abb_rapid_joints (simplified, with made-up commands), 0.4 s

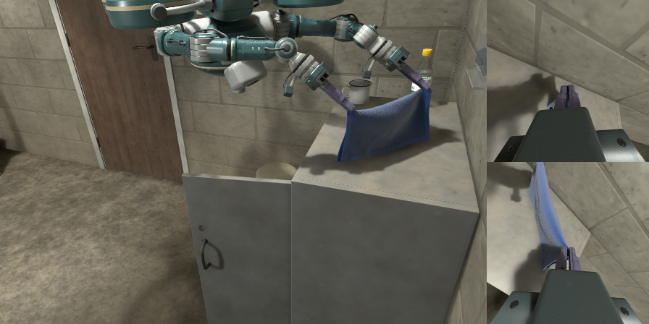R joints 92 -7 -96 59 71 -40 -7, 489 176 1078, 53 56 -64, 84 -24 49, 4. L joints 70 71 -69 99 34 -76 107, 463 461 1080, 60 53 -60, 80 -41 44, 4. Torso joints 610. Camera 1237 -397 1435, -82 29 -49, 36 93 -7
T_ROB_R: MoveAbsJ [92.2,-7.4,-95.6,59.0,70.6,-39.9,-7.3], v10, fine, tool0;
T_ROB_R: g_MoveTo 3.9;
T_ROB_L: MoveAbsJ [70.3,70.9,-68.7,99.3,33.7,-75.5,107.0], v10, fine, tool0;
T_ROB_L: g_MoveTo 4.2;
Set_torso [609.9];

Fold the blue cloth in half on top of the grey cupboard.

T_ROB_R: MoveAbsJ [89.2,-8.6,-99.8,52.0,54.8,-29.4,-7.5], v150, fine, tool0;
T_ROB_R: g_MoveTo 5.7;
T_ROB_L: MoveAbsJ [66.8,69.9,-68.3,110.3,25.0,-86.3,127.4], v150, fine, tool0;
T_ROB_L: g_MoveTo 5.9;
